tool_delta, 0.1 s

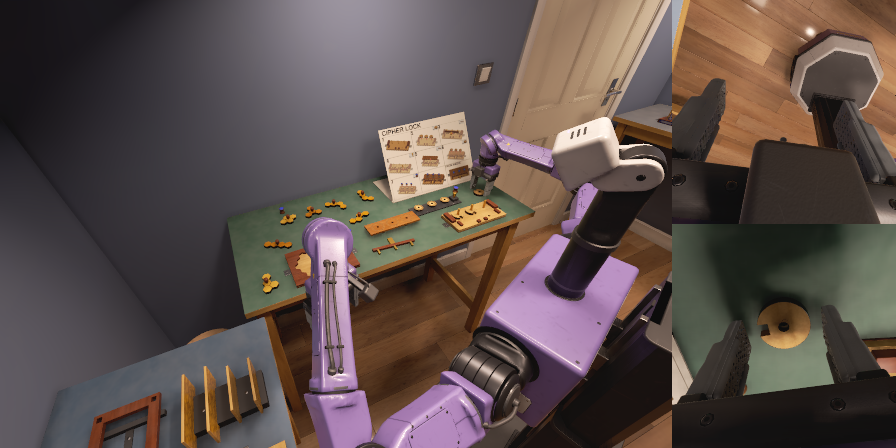R 562 725 1089, 0 100 0, 48 0 -88, 60. L -39 557 388, 0 100 0, 75 0 66, 94. Base. Camera 748, -4 63 78, 100 7 0

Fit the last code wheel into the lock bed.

R500500509500500500500 L500500500 B500500500
